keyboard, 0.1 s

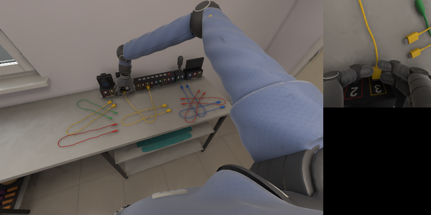R -292 669 725, -25 96 10, -92 -21 -33, 10, tips 0 -19 160, 15 9 161, -15 17 160. Base. Head -19 49. Camera 709, 0 76 66, 100 0 0

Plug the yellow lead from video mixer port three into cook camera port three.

> a1 w2 x10
